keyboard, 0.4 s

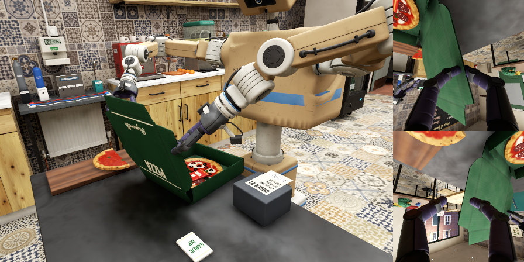R -284 252 847, -10 67 -74, 99 -3 -16, 41, tips 0 -29 146, 0 28 147. L -57 250 562, -74 66 13, -15 2 -99, 0, tips 0 14 145, 0 -2 146. Base. Camera 465, -2 35 94, 100 4 0

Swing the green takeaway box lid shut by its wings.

R> a9 f2 s52 k5 q6 l9
